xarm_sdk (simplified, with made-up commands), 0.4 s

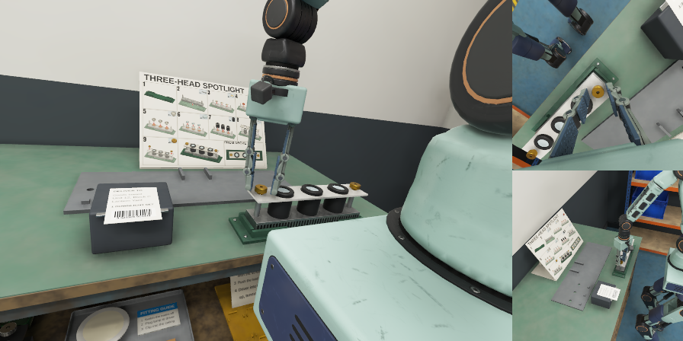R 363 22 113, 0 -1 -100, 53 85 -1, 37. Base. Camera -36 254 291, 83 -45 -33, -42 -90 15
arm.set_servo_cartesian([362.5, 22.3, 112.5, -179.6, 0.0, 148.1])
arm.set_gripper_position(228)
base.move(0.0, 0.0, 0.0)

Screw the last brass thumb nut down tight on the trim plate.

arm.set_servo_cartesian([362.6, 22.1, 112.7, -179.9, -0.3, 191.5])
base.move(0.0, -0.1, 0.0)
